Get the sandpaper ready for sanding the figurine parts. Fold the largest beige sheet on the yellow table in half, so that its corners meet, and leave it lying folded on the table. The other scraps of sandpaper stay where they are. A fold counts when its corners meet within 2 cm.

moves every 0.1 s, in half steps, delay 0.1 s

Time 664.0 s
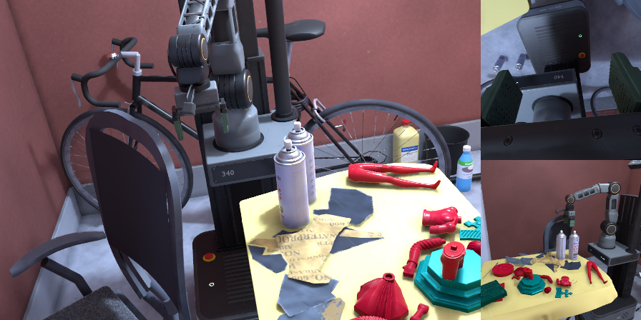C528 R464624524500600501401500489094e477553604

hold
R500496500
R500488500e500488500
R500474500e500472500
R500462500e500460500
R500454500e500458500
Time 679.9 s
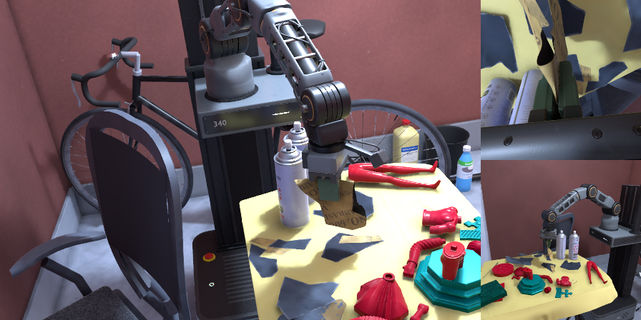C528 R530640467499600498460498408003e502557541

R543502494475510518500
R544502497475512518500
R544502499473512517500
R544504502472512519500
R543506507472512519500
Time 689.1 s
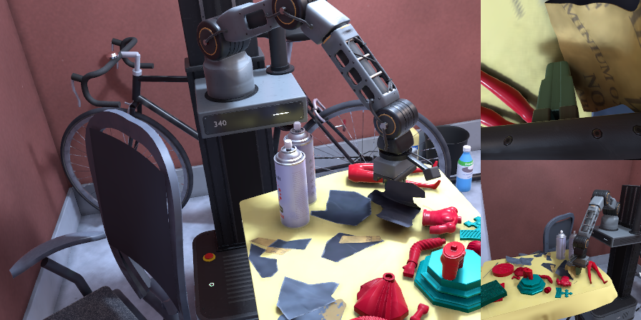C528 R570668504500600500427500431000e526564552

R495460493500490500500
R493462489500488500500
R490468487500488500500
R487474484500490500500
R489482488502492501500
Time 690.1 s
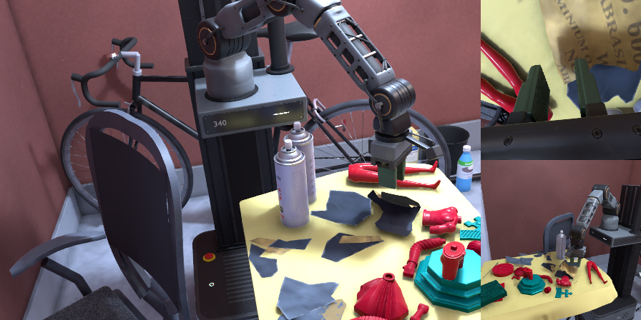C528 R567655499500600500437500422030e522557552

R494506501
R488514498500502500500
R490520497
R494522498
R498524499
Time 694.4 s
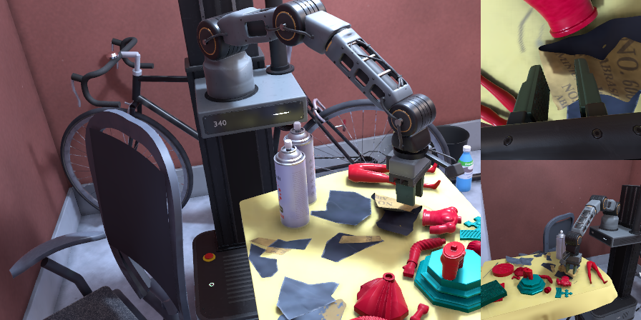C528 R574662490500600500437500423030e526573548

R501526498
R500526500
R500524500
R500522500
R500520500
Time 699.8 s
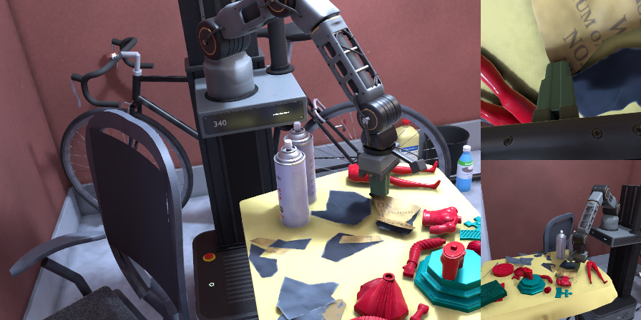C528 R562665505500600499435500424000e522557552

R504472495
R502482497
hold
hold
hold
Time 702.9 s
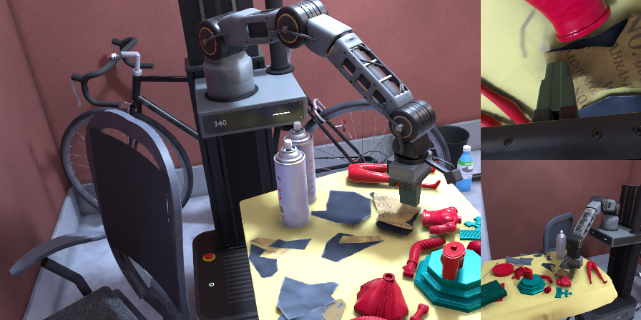C528 R575667492500600500434500425000e527577548

R501524498
R500524500
R500520500
R500520500
R500522500
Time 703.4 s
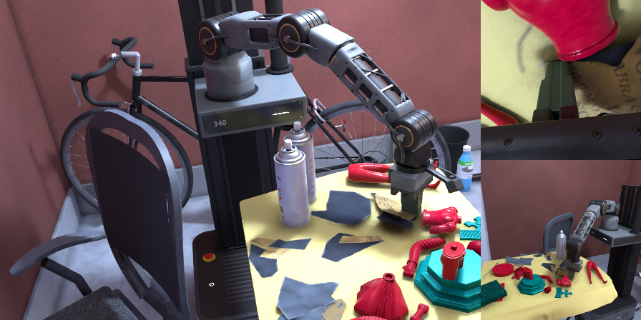C528 R576671491500600499434499425000e528580547

hold
R500514500
R500504500
R500494500
R500484500
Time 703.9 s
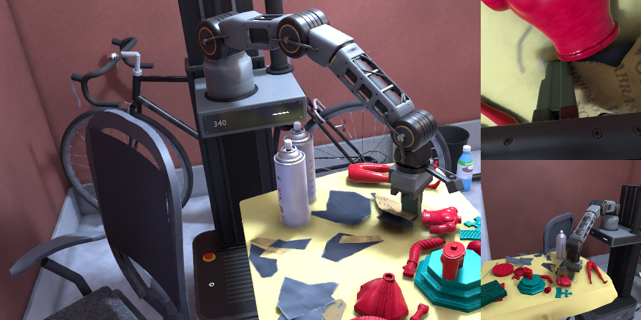C528 R576670491500600500434500425000e528580548

R499474502
R498468503
R496464505
R493464509
R486466517
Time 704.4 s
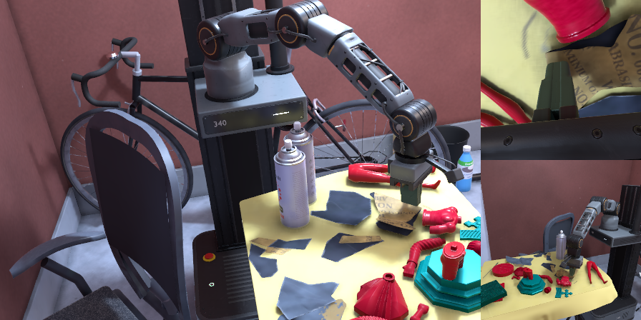C528 R575664492500600499434500425000e527574548

R483468522
R489480514
hold
hold
R500500500
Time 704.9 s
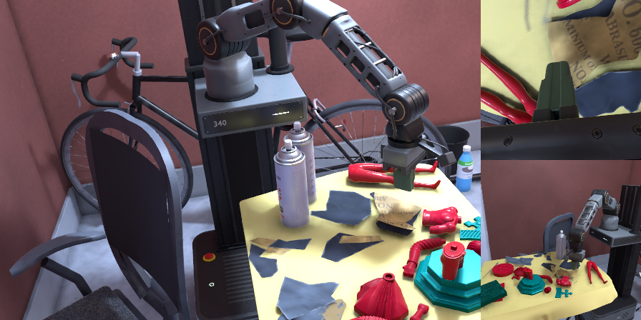C528 R573658496500600499434500425000e525564551

R499496502500500500540
R499476502500500500540
R502452504500500500540
R504436511500500500540
R506432518502500501540
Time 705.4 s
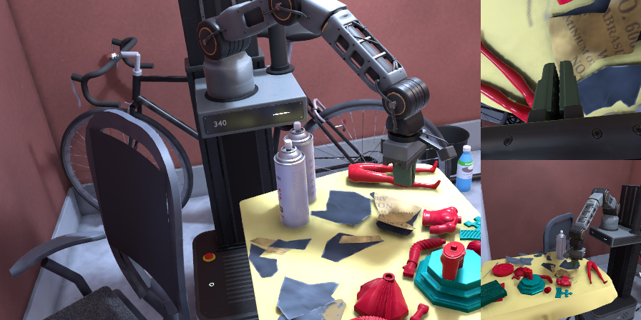C528 R573652496500600499434500425008e524561552

R507438523502500501540
R506448525500500500540
R505460522500500500540
R506472518500500500540
R504486511500500500540
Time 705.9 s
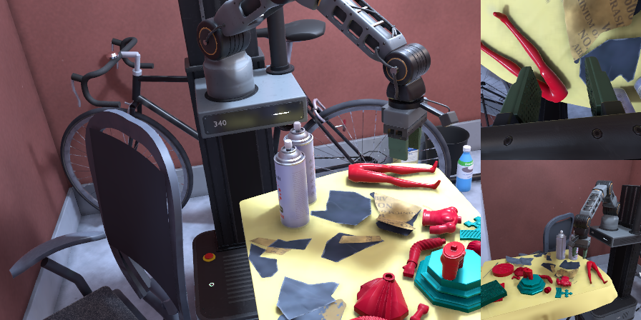C528 R574637502500600499434499425053e523550557

R502496504500500500532
hold
hold
hold
hold
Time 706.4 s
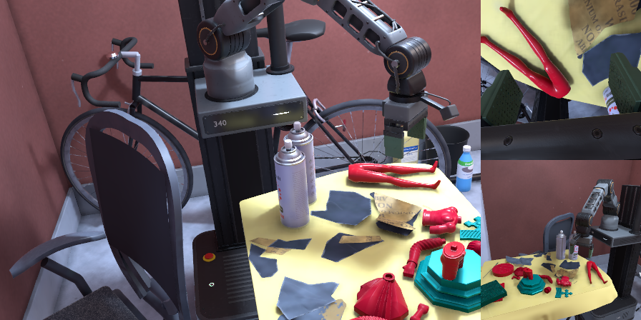C528 R575636503500600499434499425094e523549559

hold
hold
hold
hold
hold
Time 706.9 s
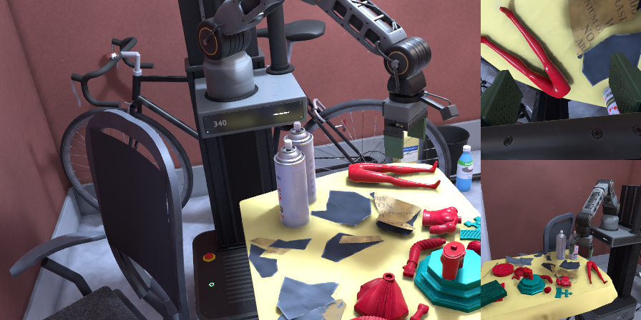C528 R575636503500600499434499425094e523549559

hold
hold
hold
hold
hold
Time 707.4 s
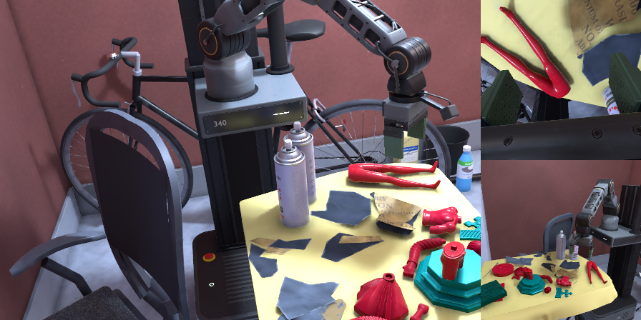C528 R575636503500600499434499425094e523549559

done
